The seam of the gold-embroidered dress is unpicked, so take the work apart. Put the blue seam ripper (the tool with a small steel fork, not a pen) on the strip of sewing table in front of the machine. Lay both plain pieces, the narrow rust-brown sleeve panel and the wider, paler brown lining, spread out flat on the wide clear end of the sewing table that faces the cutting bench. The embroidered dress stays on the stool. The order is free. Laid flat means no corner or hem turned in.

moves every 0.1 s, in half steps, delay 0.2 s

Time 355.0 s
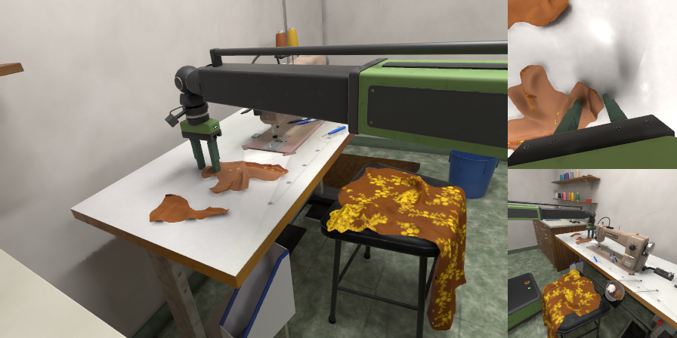C528 R456606454500600500415500553048e474539437

R500466500e500466500
R500448500e498452500
R500438500e498444500
R498436500e498442500
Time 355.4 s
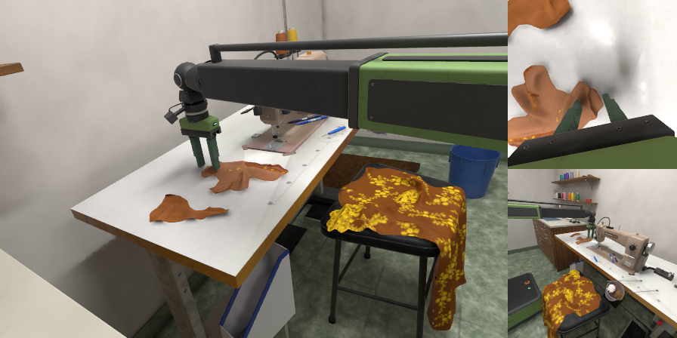C528 R456601454500600500415500553048e474534437

R498444500e498444500
R500458500e500458500
R500478500
hold
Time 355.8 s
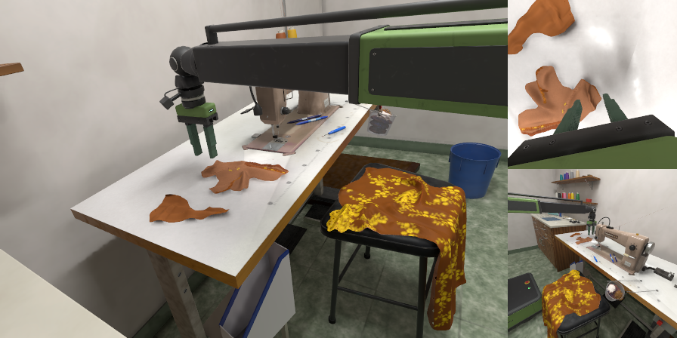C528 R456592454500600500415500553048e474525437

hold
hold
R504500489500500502482
R508500478502500502464
R512500469503500504500
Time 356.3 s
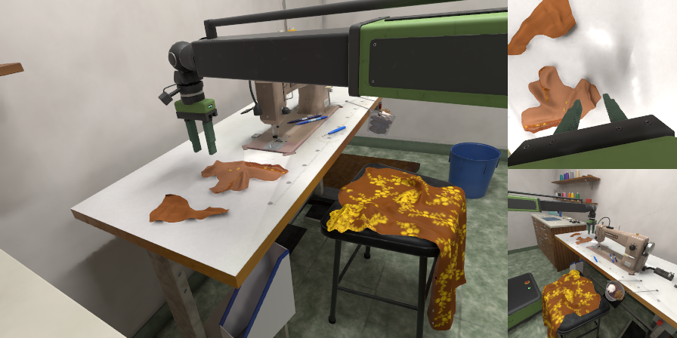C528 R456591454500600500415500553044e474524437

R512500469
R508500478
hold
hold
